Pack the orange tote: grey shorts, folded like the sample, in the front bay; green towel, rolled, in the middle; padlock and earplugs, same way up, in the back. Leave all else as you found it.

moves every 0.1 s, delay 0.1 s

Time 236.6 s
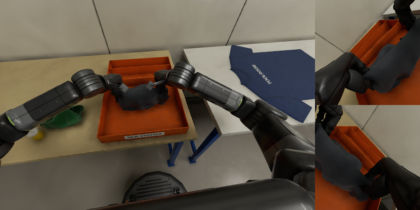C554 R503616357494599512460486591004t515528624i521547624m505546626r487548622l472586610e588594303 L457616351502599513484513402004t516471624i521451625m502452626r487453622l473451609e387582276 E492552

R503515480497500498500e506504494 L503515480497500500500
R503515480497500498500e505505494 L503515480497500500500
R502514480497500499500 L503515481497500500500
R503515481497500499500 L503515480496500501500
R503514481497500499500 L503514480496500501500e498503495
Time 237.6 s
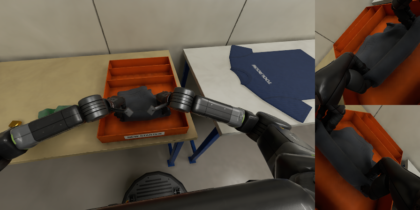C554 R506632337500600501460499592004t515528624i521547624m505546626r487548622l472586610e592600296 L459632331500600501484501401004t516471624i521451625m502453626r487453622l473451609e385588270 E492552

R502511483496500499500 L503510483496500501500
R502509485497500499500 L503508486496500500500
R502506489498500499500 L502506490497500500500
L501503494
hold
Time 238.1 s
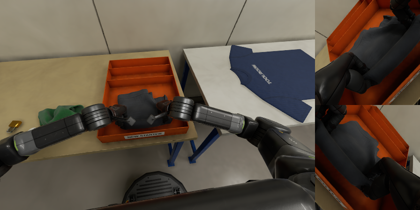C554 R507637329502600496460504592004t515528624i521547624m505546625r487548622l472586610e592602293 L461637324499600495484495401004t516471624i521451625m502453625r487453622l473451609e385591268 E492552

R500499499
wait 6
R500500499t503532488i498484492m500493495r500501500l500499500 Lt503465486i498518491m503508495r500499500l499498500
Rt502519494i499498498m499504498r500507500l500495500 Lt501479493i499501499m501498498r500492501l497492501
Rt501503499i500516501m499521502r499517500l500492500 Lt499498499i500485501m500487500r499482501l498483501
Rt500495500i500521501m499521500r499520500l500491500 Lt498507500i500480500m499483500r499480500l500481500
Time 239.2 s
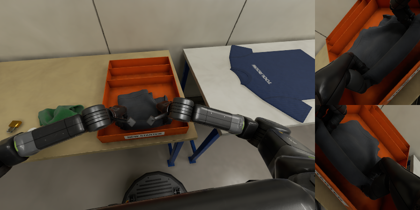C554 R507638328502600496460505592004t515528624i520548625m505548625r487549622l472584610e592603293 L461637323499600495484495401005t517470624i521450626m505451626r487450622l472449609e385591268 E492552

Rt500492501i500519500m500517499r500515500 Lt498510500i500482498m501486499r501485499
Rt500491502i500514500m500510499r500509500 Lt499510501i500488499m501483499r501492499
Rt500497501i500506500m500507500r501504500l501497499 Lt500504500i500496500m500491500l501495499
Rm500503501 Lt500500501i500500501m500496501
Rm500499501 Lt500498500
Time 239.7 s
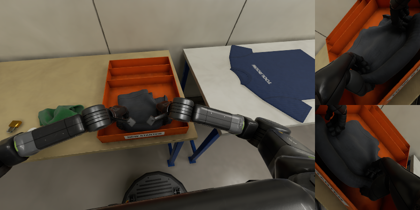C554 R507638328502600496460505592035t515522625i521571625m504571625r487570622l472575610e592603293 L461637323499600495484495401036t515478624i521428625m504428624r487430622l472430609e385591268 E492552

Ll500499500
Rm500498500
Ri501500500
hold
Ri500499500 Lm500500501
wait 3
Lm500500499
R500500501
hold
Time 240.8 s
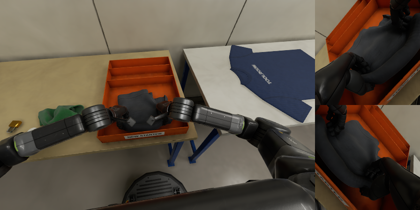C554 R507638329502600496460505592033t515522625i521570625m504571625r488571622l473573609e593603293 L461637323499600495484495401032t515477624i521430626m504430625r487429622l473427609e385591268 E492552

hold
hold
R500499498498500499500 L500499498498500501500
R500498497496500498500 L501499497496501501500
R500496496493500497500 L501497496494501501500
R501494494492500496500 L500495495492500501500
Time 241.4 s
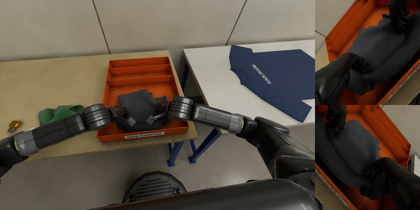C554 R507637328503600493460508591033t515522625i521570625m504570625r488571622l473573609e592603294 L461637322498600492484492402032t515477624i521430626m504430625r487429622l473427609e385591269 E492552

R501491492490499496500 L501492492489500502500
R501489490489499496500 L502490490488500502500
R501485491491500496500 L502485491490500502500e504490513
R501482492493500496500 L502481493492500501500e502489512
R500479495495500498500 L501478495495500501500
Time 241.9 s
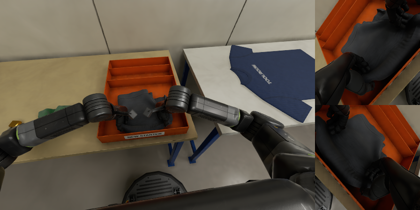C554 R507633324510597477461525588033t515523625i521570625m504570625r488571622l473573609e588600298 L461633318496597475484475405032t515477624i521430626m504430625r487429622l473427609e387588273 E492552

R500478497497500499500 L501478496497500500500
R500477498e496488511 L500477498498500500500
R501477498499500499500e499482513 L500477499
R502477500e503477514 L499477499
R504478501501500500500e507475512 L497478500501500500500
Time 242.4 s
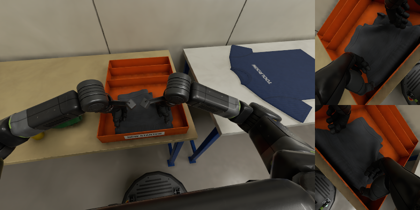C554 R508622322512595472462531587033t515523625i521570625m504570625r488571622l473573609e585595304 L461622316495595470484469406032t515477624i521430626m504430625r487429622l473427609e388583277 E492552

R506479502502500501500e511476509 L494479501502500500500
R509479503503500502500e512481505 L491479501503500500500
R511480505503500502500 L488480501504500500500
R512482506504500502500 L487482502505500499500
R513483507505500502500 L486483503506500499500
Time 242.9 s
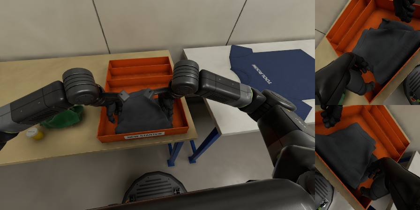C554 R511612324511596475461527588033t515523625i521570625m504570625r488571622l473573609e590585308 L458612317495596473484473405032t515477624i521430626m504430625r487429622l473427609e385578277 E492552

R513484506505500502500 L485484503506500499500
R513485507505500502500 L485485503506500499500
R512487507505500502500 L487488503505500499500
R510491505505500502500 L489491502504500500500
R508493504504500502500 L492493502503500500500
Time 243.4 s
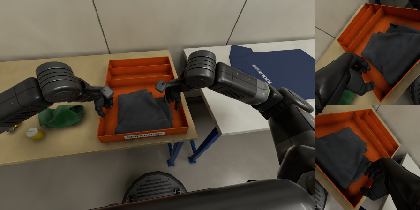C554 R517604328507598484460518590033t515523625i521570625m504570625r488571622l473573609e597581305 L450605320497599483484483403032t515477624i521430626m504430625r487429622l473427609e379574271 E492552

R505496502 L496495501502500500500
hold
hold
hold
B500502500
B500508500
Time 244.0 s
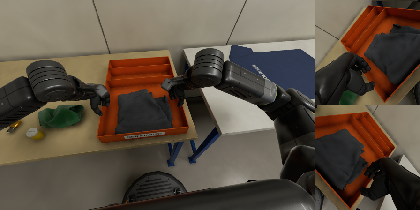C554 R519603330506599487460514591033t515523625i521570625m504570625r488571622l473573609e600580304 L448603321497599486484486402032t515477624i521430626m504430625r487429622l473427609e377573269 E492552

B499516500
B499525500
B499534500
B499542501
B498548501
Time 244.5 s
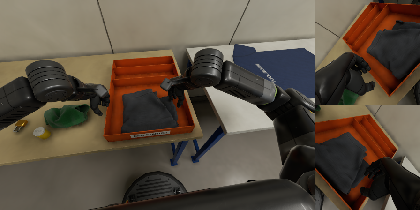C554 R518603329505599487460514591033t515523625i521570625m504570625r488571622l473573609e598580304 L447603320497599486484486402032t515477624i521430626m504430625r487429622l473427609e376573269 E492552

B498553501
B498559500
B498562500
B498566500
B498567501
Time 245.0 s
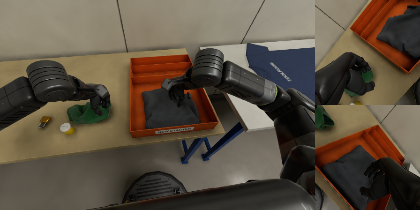C554 R519603330505599487460514591033t515523625i521570625m504570625r488571622l473573609e599580304 L448603321497599486484486402032t515477624i521430626m504430625r487429622l473427609e376573269 E492552

B498568501
B498567501
B498565500
B498562500
B498558501
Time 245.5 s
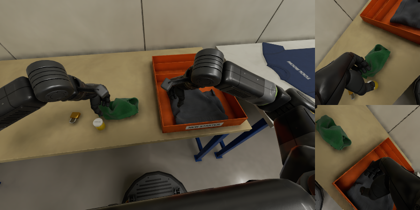C554 R519603330506599487460514591033t515523625i521570625m504570625r488571622l473573609e600580304 L448603321497599486484486402032t515477624i521430626m504430625r487429622l473427609e377573269 E492552

B498553501
B498546500
B499539500
B499532500
B499524500
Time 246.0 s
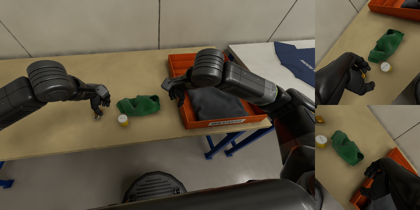C554 R520603330506599487460514591033t515523625i521570625m504570625r488571622l473573609e601580304 L449603321498599486484486402032t515477624i521430626m504430625r487429622l473427609e378573270 E492552

B499516500
hold
hold
hold
hold
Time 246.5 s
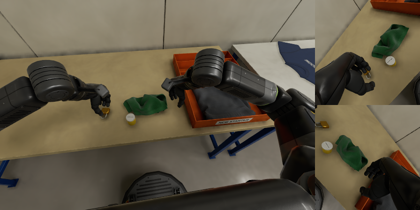C554 R520603330506599487460514591033t515523625i521570625m504570625r488571622l473573609e601580304 L449603321498599486484486402032t515477624i521430626m504430625r487429622l473427609e378573270 E492552

hold
hold
hold
hold
hold
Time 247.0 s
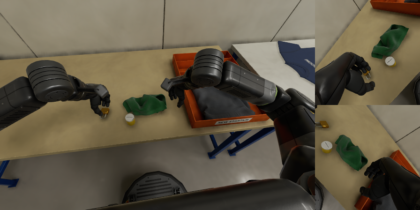C554 R519603330506599487460514591033t515523625i521570625m504570625r488571622l473573609e600580304 L448603321497599486484486402032t515477624i521430626m504430625r487429622l473427609e377573269 E492552

R499502502501500501500t500499500i500502500m500502500r500502500l500502500
R496505506503501501500t500493500i500508500m500508500r500508500l500507500
R494509510505501502500t500488500i500513500m500513500r500512500l500513500
R492512512506501502500t500488500i500512500m500512500r500512499l500509500
R491516514507502503500i500507500l500505500
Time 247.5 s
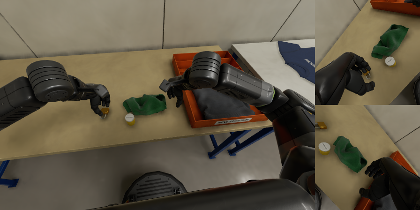C554 R518605332504599491461510591045t515517625i521577625m504577625r488578622l473580609e599581304 L448603321497599486484486402032t515477624i521430626m504430625r487429622l473427609e377573269 E492552

R490518515507502503500l500502500
R491520514507502503500r500501500l500502500
R491520513506501503500l500502500
R491521512506501502500
R492523510505501502500
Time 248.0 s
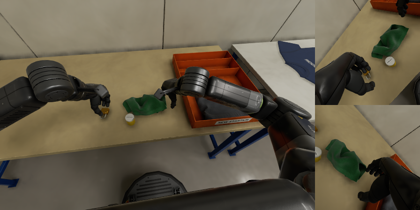C554 R513614340499600502463498593060t515509625i521584625m504585625r487585621l472586609e598588301 L448603321497599486484486402032t515477624i521430626m504430625r487429622l473427609e377573269 E492552

R493524509504501502500
R494525508503500501500
R495525506503500501500
R495526505
R496525504
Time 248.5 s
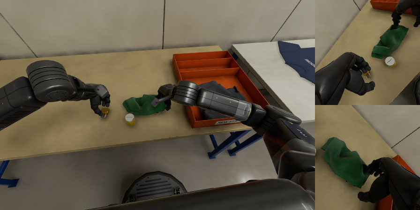C554 R509627345497600508464491593060t515509625i521584625m504585625r487585621l472587609e595594298 L448603321497599486484486402032t515477624i521430626m504430625r487429622l473427609e377573269 E492552

R497522503501500501500e498506496
R498517501
R499512500
R500507500
hold
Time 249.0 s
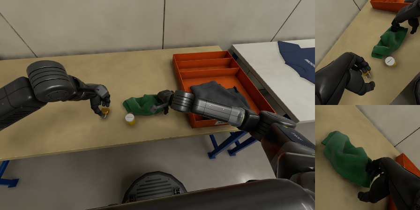C554 R507638347496599509464490593060t515509625i521584625m504585625r487585621l472587609e594598296 L448603321497599486484486402032t515477624i521430626m504430625r487429622l473427609e377573269 E492552

hold
R500499499
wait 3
Rt500504500i500495500m500495500r500495500l500494500
hold
Ri500495500m500495500r500495500l500495500
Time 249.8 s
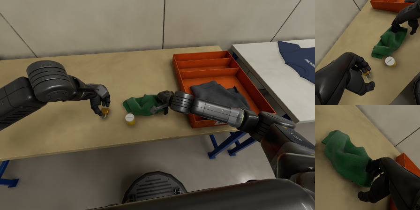C554 R507638347496599510464490593057t515511625i521583625m504582625r487583621l473584609e594598296 L448603321497599486484486402032t515477624i521430626m504430625r487429622l473427609e377573269 E492552

Rt500504500i500495500m500495500r500495500l500495500
Ri500495500m500495500r500495500l500495500
Rt500504500i500495500m500495500r500495500l500495500
Rt500504500i500495500m500495500r500495500l500495500
Rt500504500i500495500m500495500r500495500l500495500
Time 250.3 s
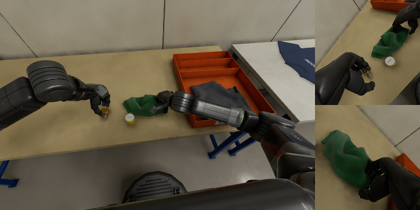C554 R507638347496599510464490593044t515516625i521576625m504575625r488575621l472576609e594598296 L448603321497599486484486402032t515477624i521430626m504430625r487429622l473427609e377573269 E492552

Rt500505500i500495500m500495500r500495500l500495500
Rt500505500i500495500m500495500r500495500l500495500
Rt500506500i500494500m500495500r500495500l500495500
Rt500506500i500494500m500495500r500495500l500495500
Rt500506500i500494500m500495500r500495500l500495500
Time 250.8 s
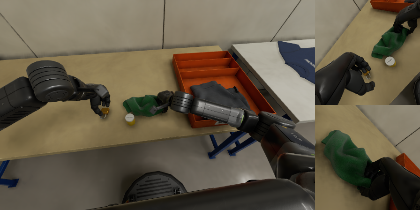C554 R507638347496599510464490593030t515523625i521568626m504567626r488568621l472568609e594598296 L448603321497599486484486402032t515477624i521430626m504430625r487429622l473427609e377573269 E492552

Rt500506500i500494500m500494500r500495500l500495500
Rt500506500i500494500m500494500r500495500l500495500
Rt500506500i500493500m500494500r500495500l500495500
Rt500506499i500493499m500494499r500495500l500495500
Rt500507499i500492499m500494499r500495500l501495500
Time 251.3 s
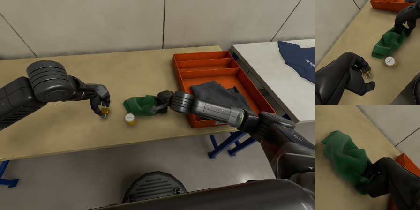C554 R507638347496599510464490593015t515530625i521561626m504559626r488560622l472560609e594598296 L448603321497599486484486402032t515477624i521430626m504430625r487429622l473427609e377573269 E492552

Rt500507499i500492499m500494499r500495500l501495500
Rm500495500r500495500l500495500
Rt500506500i500493499m500495500r500495500l500495500
Rt500507500i500493499m500494500r500495500l500495500
Rt500503499i500493498m500494499r500495500l500495500
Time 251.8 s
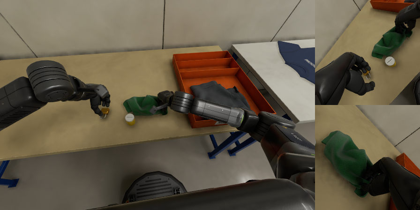C554 R507638347496599509464490593005t515533626i522554626m504553626r487552622l472553609e594598296 L448603321497599486484486402032t515477624i521430626m504430625r487429622l473427609e377573269 E492552

Rt501507498i499496498m500497498r500495500
Rt502522493i498489496m501493496
Rt504535486i497483493m501490495
Rt505542480i497477490m501487494
Rm501487493
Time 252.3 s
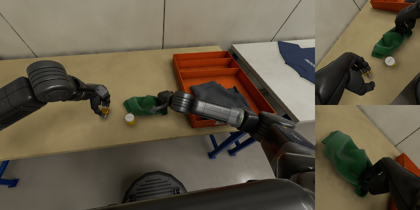C554 R507638347496599509464490593001t515535625i526551626m504553627r487547622l472549609e594598296 L448603321497599486484486402032t515477624i521430626m504430625r487429622l473427609e377573269 E492552

Ri493482491
Rt507540480i495480490m502485493
Ri496478490
hold
hold
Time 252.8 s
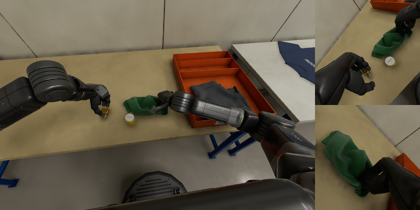C554 R507638347496599509464490593000t512537625i522551626m504553627r487547622l472549609e594598296 L448603321497599486484486402032t515477624i521430626m504430625r487429622l473427609e377573269 E492552

Rt508541480
hold
Rm501485492
hold
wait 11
R501495500
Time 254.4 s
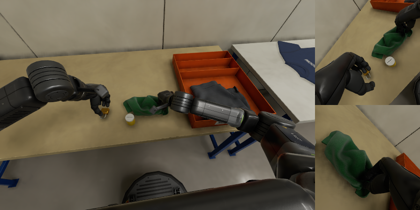C554 R507638347496599509464490593000t511537625i522550626m501553627r487547622l472549609e594598296 L448603321497599486484486402032t515477624i521430626m504430625r487429622l473427609e377573269 E492552

R501491502
R500485504
R499481505
R499477506
R499476507
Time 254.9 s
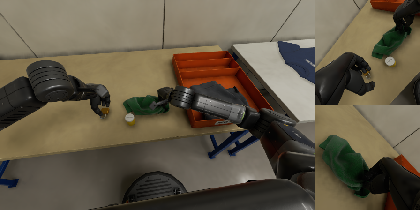C554 R507632349496599509464490593000t511537625i522551626m501553627r487547622l472549609e594596298 L448603321497599486484486402032t515477624i521430626m504430625r487429622l473427609e377573269 E492552

R499476507
R499476509
R499476509501500500500
R498476510
R498477510501501500500
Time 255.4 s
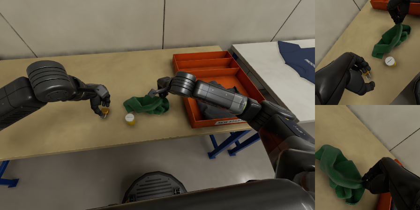C554 R506621353496599510464489593000t511537625i522551626m501553627r487547622l472548609e592592302 L448603321497599486484486402032t515477624i521430626m504430625r487429622l473427609e377573269 E492552

R497477511e494488511
R497478511501501500500e494488511
R497478511502501500500e493489510
R497479511502502501500
R496478512502502501500
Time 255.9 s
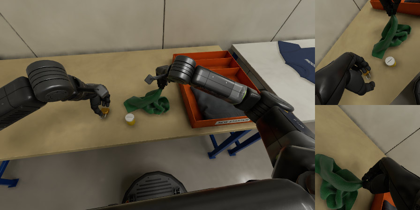C554 R505610359496599512466487593000t511537625i522551626m501553627r487547622l472548609e589586307 L448603320497599486484486402032t515477624i521430626m504430625r487429622l473427609e377573269 E492552

R496478512502502501500
R496479513502502500500
R496480512502502500500
R496483511502502501500
R497486509
